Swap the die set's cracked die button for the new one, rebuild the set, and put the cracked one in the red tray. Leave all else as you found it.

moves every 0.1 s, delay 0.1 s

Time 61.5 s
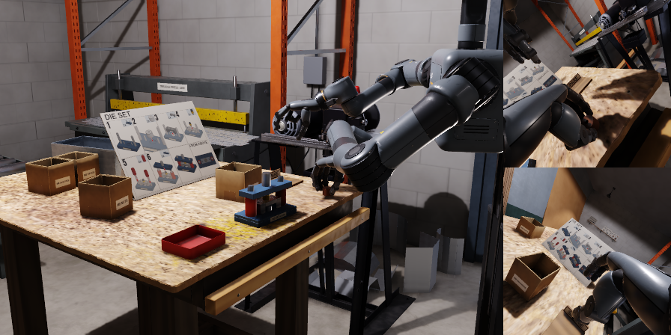C514 R531575670462592508413462532062t516507624i527586625m506586624r487540567e639533719 L560613645490598515553518417023t516473623i525434625m506434625r486439621e563570528

L471470495502494503500t504472490
R500500499 L461472492503492504500t504474491i499517495m500511496
L456477488503491504500t503475492i499516495m500510496
L453480486503491504500t503476493i499515496m500510497
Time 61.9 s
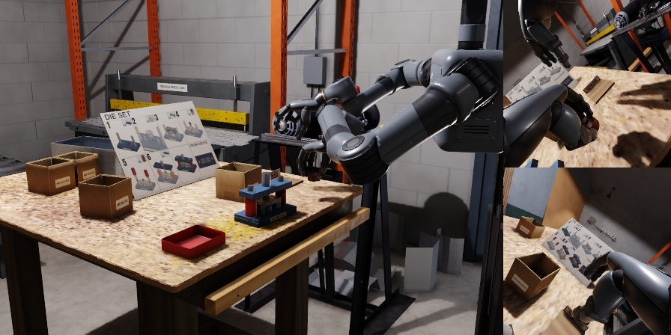C514 R531575670462592508413462532062t516507624i527586625m506586624r487540567e639533719 L545602642483597518561524424023t517474623i525435625m506434625r486441621e560564524

L453483483504490505500t503478493i499514496m500509497e500494486
L453486480504489505500t503479494i499513496e503497485
L454489478504489505500t503480494m500508497
L455490476504489505500t503481495i499512496
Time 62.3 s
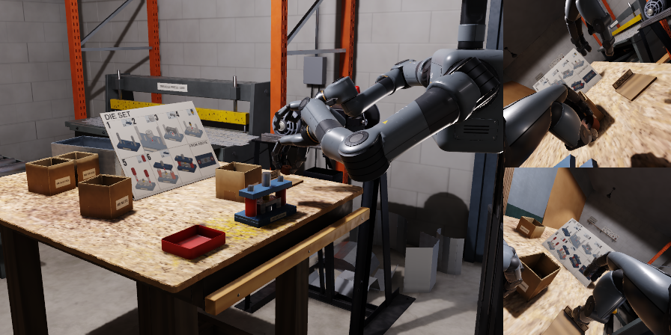C514 R531575670462592508413462532062t516507624i527586625m506586624r487540567e639533719 L523595634474594520570533436023t517474623i525435625m506434625r486441621e560561518

L456493473504488504500
L457494470504488503500t502482495i499511497
L458497467504488503500t502481495
L460498465504488503500e507501485
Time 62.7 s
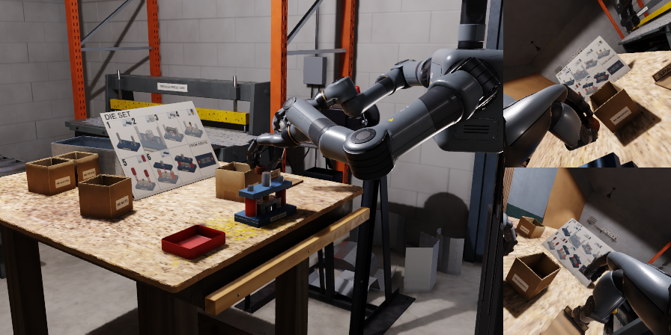C514 R531575670462592508413462532062t516507624i527586625m506586624r487540567e639533719 L504593621466592520578540452023t517475623i525435625m506435625r486441621e561559511

L463499463503488502500t502479494i499512496e508502486
L466501462503488501500
L467503459503488501500
L469505457502489501500
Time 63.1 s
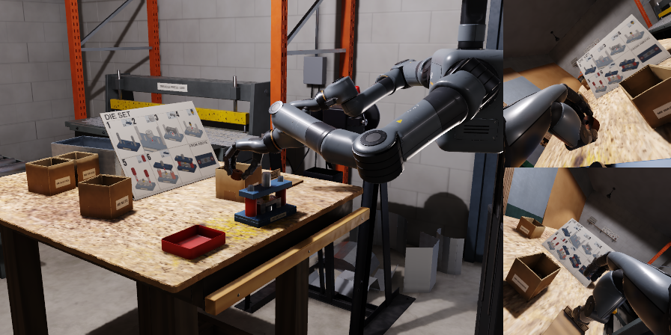C514 R531575670462592508413462532062t516507624i527586625m506586624r487540567e639533719 L487593604461590518585543469023t517475623i525435625m506435625r486441621e565559505

L472506455501489500500
L475507454501488499500
L478508454501488499500
L479509453501489499500e509500488
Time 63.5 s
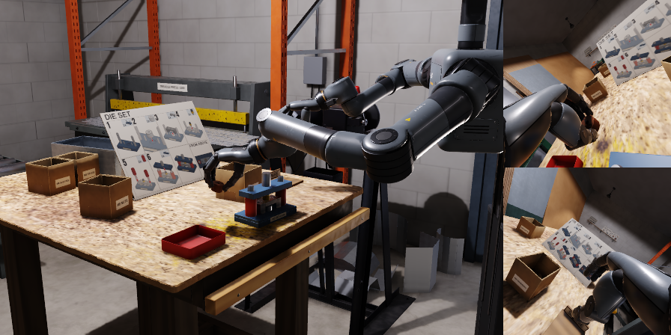C514 R531575670462592508413462532062t516507624i527586625m506586624r487540567e639533719 L476596584459590513589543485023t516475623i525435625m506435625r486441621e568557499

L482510451501489499500
L485511451500489499500
L487512451500490499500t503478493
L490512453500491499500
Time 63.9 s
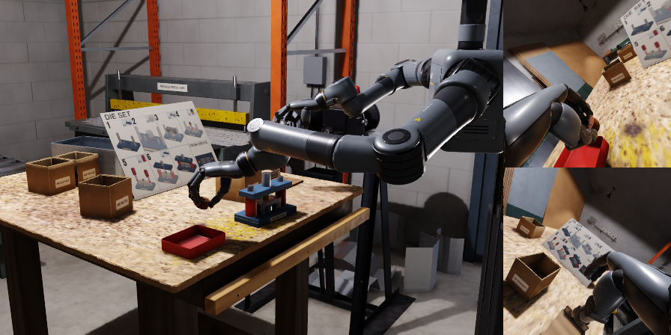C514 R531575670462592508413462532062t516507624i527586625m506586624r487540567e639533719 L468602562459591507591541500023t516475623i525435625m506435625r486441621e572556493

L494510462499493499500
L497507473499495499500m500508497
L499503486500497499500i499513496
L500501495t503478493
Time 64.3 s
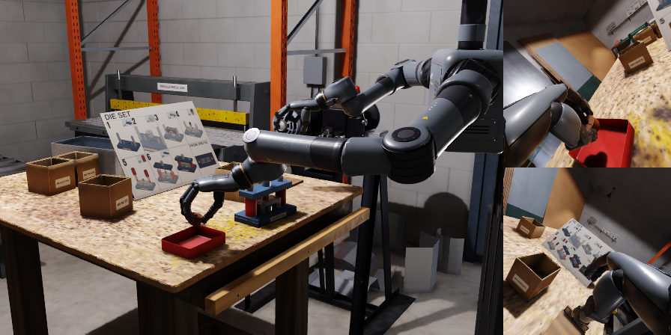C514 R531575670462592508413462532062t516507624i527586625m506586624r487540567e639533719 L466605549460592504592540507023t517474623i525435625m506435625r486441621e574555490

L500500499
hold
hold
L498501499499499497500
L496502499498499494500
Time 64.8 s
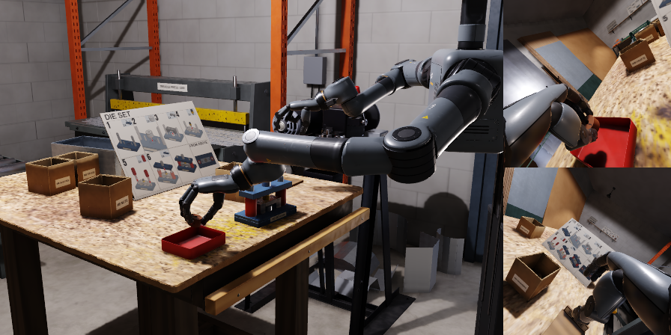C514 R531575670462592508413462532062t516507624i527586625m506586624r487540567e639533719 L466606548462592503592538508023t517474623i525435625m506435625r486441621e574555490

L495502499498500491500
L495505498498500489500
L496510499498499491500
L497516500499499494500
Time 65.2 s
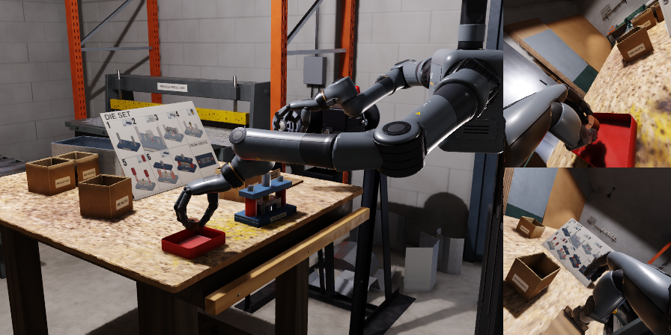C514 R531575670462592508413462532062t516507624i527586625m506586624r487540567e639533719 L464609548475597499597525507023t517474623i525435625m506435625r486441621e569553494

L499519499499500497500
L501520500e502511505
L501516500
L500510500
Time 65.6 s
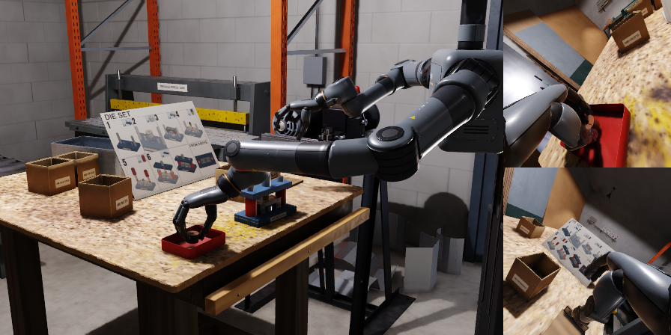C514 R531575670462592508413462532062t516507624i527586625m506586624r487540567e639533719 L464617548478598498597522507023t517474623i525435625m506435625r486441621e569557497

L500504500
L501502500
hold
hold
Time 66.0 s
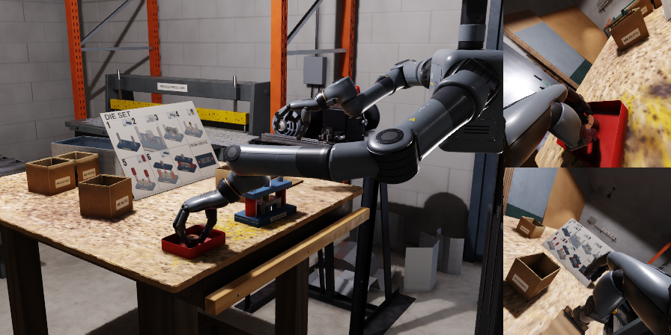C514 R531575670462592508413462532062t516507624i527586625m506586624r487540567e639533719 L464618548478597498597522507023t517474623i525435625m506435625r486441621e569557497

Lt501489497i499507498m500505498
L500500500t500501500i500501500m500501500
Li500499500m500499500r500499500
L500498500t500501500i500498500m500498500r500498500
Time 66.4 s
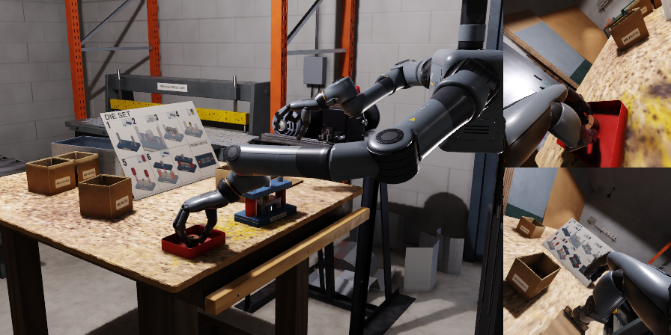C514 R531575670462592508413462532062t516507624i527586625m506586624r487540567e639533719 L464618548478597498597522507026t517476623i525434625m506434625r486441621e569557497

L500491499t500501500i500498500m500498500r500497500
L500481499t500502500i500498500m500497500r500496500
L503470500501500502500t500508500i501491500m500491500r499491500
L508463500501500503500t500507500r499485500
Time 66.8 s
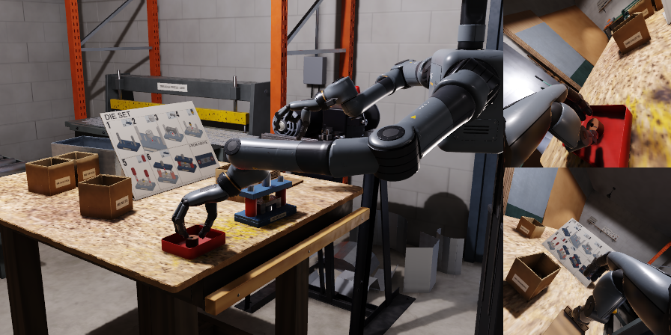C514 R531575670462592508413462532062t516507624i527586625m506586624r487540567e639533719 L464610548476597499597524507032t517479623i526430625m506429625r486436621e569554495

L517461499501500505500
L525463498502500508500
L529467497502500510500
L529471498502500510500r500499500
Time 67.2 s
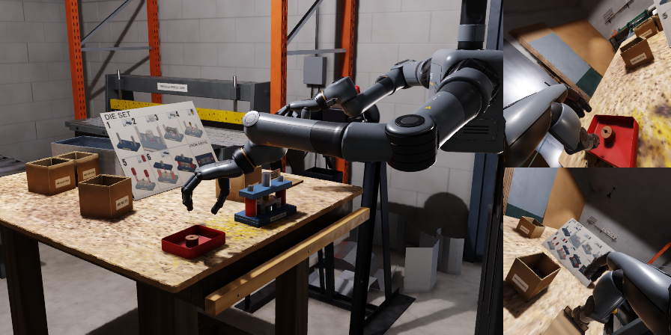C514 R531575670462592508413462532062t516507624i527586625m506586624r487540567e639533719 L474594547465594501594534508044t517484623i526423625m506423625r485423621e576547484

L524479499501500507500e519492483
L517486500501501505500e513495490
L508493500e507495494
L502497499500500501500
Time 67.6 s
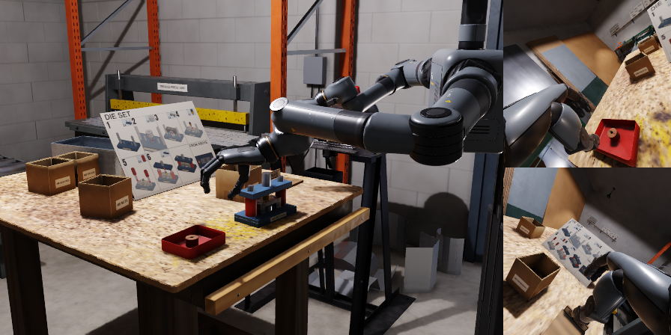C514 R531575670462592508413462532062t516507624i527586625m506586624r487540567e639533719 L481587547458590503590542508044t516484623i526423625m506423625r485423621e582544479

hold
hold
hold
hold
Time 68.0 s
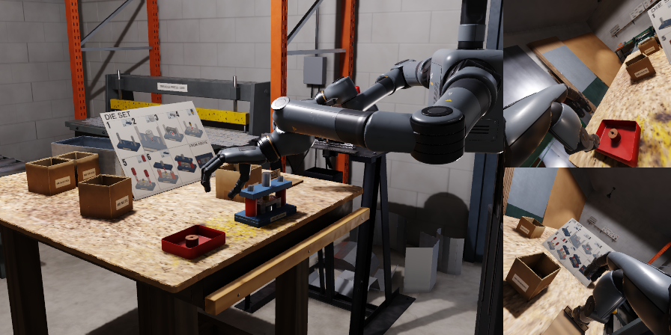C514 R531575670462592508413462532062t516507624i527586625m506586624r487540567e639533719 L481587546457590503590542508044t516484623i526423625m506423625r485423621e583544479

hold
hold
hold
hold
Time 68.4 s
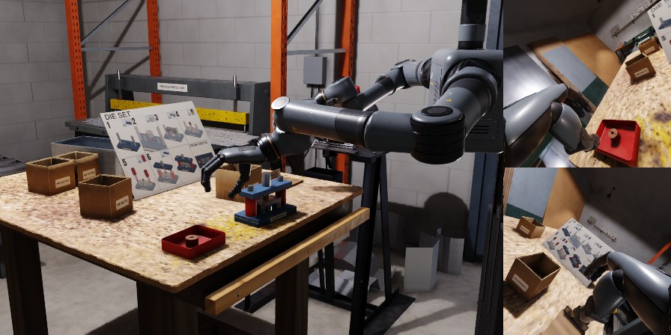C514 R531575670462592508413462532062t516507624i527586625m506586624r487540567e639533719 L481587546457590503590542508044t516484623i526423625m506423625r485423621e583544479

done
